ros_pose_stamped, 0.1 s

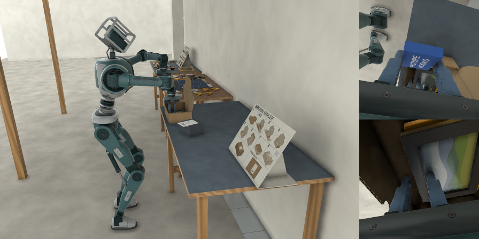R 424 15 862, 2 -25 -97, 100 5 0, 26. L 388 210 1031, 0 0 -100, 100 3 0, 49. Base. Camera 196 -2062 1567, 13 93 -34, 99 -14 -2
right_pose: {position: {x: 0.4240, y: 0.0150, z: 0.8620}, orientation: {x: 0.684, y: 0.719, z: -0.085, w: 0.092}}
right_gripper: {position: 0.0257}
left_pose: {position: {x: 0.3883, y: 0.2096, z: 1.0310}, orientation: {x: 0.695, y: 0.719, z: 0.003, w: 0.000}}
left_gripper: {position: 0.0486}
base: {forward: 0.0000, left: 0.0000, turn_left: 0.000}

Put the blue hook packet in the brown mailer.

right_pose: {position: {x: 0.4245, y: 0.0141, z: 0.8610}, orientation: {x: 0.684, y: 0.718, z: -0.086, w: 0.091}}
right_gripper: {position: 0.0344}
left_pose: {position: {x: 0.3886, y: 0.2097, z: 1.0310}, orientation: {x: 0.695, y: 0.719, z: 0.003, w: 0.000}}
left_gripper: {position: 0.0428}
base: {forward: -0.0001, left: -0.0002, turn_left: 0.000}
